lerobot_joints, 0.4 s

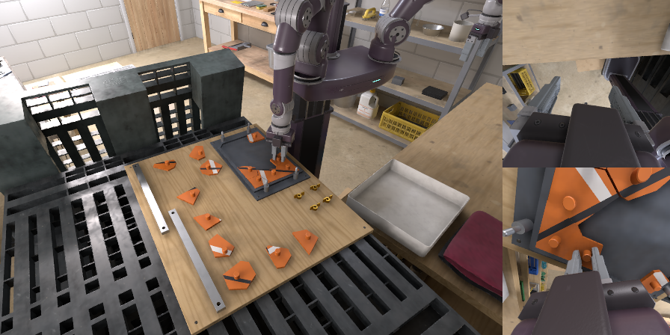R joints 62 -7 95 92 96 1 -110, 147 -345 944, 1 0 -100, -74 -67 -1, 23. L joints 64 27 -13 122 0 44 -64, 219 508 1206, 0 0 -100, 0 -100 0, 94. Torso joints 887. Base. Camera 918 -840 1672, -68 33 -65, 45 89 -1
{"right_j1.pos": 61.9, "right_j2.pos": -7.2, "right_j3.pos": 95.4, "right_j4.pos": 91.6, "right_j5.pos": 96.2, "right_j6.pos": 0.5, "right_j7.pos": -110.1, "right_grip.pos": 24, "left_j1.pos": 64.0, "left_j2.pos": 26.7, "left_j3.pos": -12.9, "left_j4.pos": 121.8, "left_j5.pos": 0.0, "left_j6.pos": 44.3, "left_j7.pos": -63.9, "left_grip.pos": 100, "t1.pos": 887.1, "forward.pos": 0.0, "left.pos": 0.0, "turn_left.pos": 0.0}

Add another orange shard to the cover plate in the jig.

{"right_j1.pos": 62.0, "right_j2.pos": -7.5, "right_j3.pos": 94.4, "right_j4.pos": 92.9, "right_j5.pos": 96.0, "right_j6.pos": 0.5, "right_j7.pos": -110.1, "right_grip.pos": 24, "left_j1.pos": 64.0, "left_j2.pos": 26.7, "left_j3.pos": -12.9, "left_j4.pos": 121.8, "left_j5.pos": 0.0, "left_j6.pos": 44.3, "left_j7.pos": -63.9, "left_grip.pos": 100, "t1.pos": 887.1, "forward.pos": 0.0, "left.pos": -0.1, "turn_left.pos": 0.0}
